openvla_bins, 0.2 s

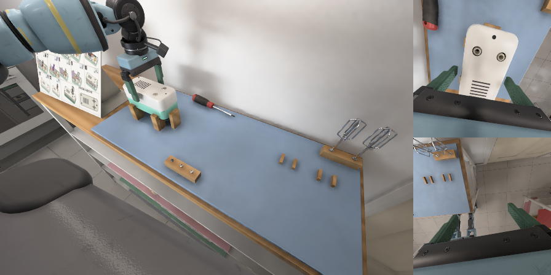R 445 51 127, -1 67 74, 91 32 -28, 110. L -196 -164 541, 0 67 74, -52 63 -57, 106. Base. Head 25 48. Camera 426, 0 -67 -74

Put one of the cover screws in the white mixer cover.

128 128 128 128 128 128 255 130 121 115 128 130 131 245 128 128 128 128 128
